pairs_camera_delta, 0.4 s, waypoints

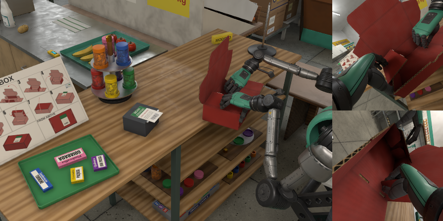R 314 -73 1677, -44 67 60, -45 41 -79, 0, tips 17 32 123, 21 47 124, 5 42 122, -11 43 119, -28 49 109. L 279 -1 1462, -28 55 78, 66 70 -26, 82, tips 10 7 124, 18 -90 125, 4 -89 125, -12 -84 122, -27 -82 111. Base. Camera 1820, -1 -82 -58

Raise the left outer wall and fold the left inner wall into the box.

R: position x=+0 y=+10 z=+4 rotation rx=-1.1 ry=-0.4 rz=-0.4 thumb thumb_x=+3 thumb_y=+33 thumb_z=-15 index index_x=-3 index_y=-18 index_z=-9 middle middle_x=+0 middle_y=-6 middle_z=-4 ring ring_x=+0 ring_y=+0 ring_z=+1 little little_x=+0 little_y=+0 little_z=+0 | L: position x=+6 y=+5 z=+11 rotation rx=-2.5 ry=+9.8 rz=+6.7 grip=-14 thumb thumb_x=+4 thumb_y=-9 thumb_z=+2 index index_x=+2 index_y=+6 index_z=+1 middle middle_x=+0 middle_y=+0 middle_z=+0 ring ring_x=+0 ring_y=+0 ring_z=+0 little little_x=-1 little_y=-4 little_z=-1 | base forward=+0 left=+0 turn_left=+0.0
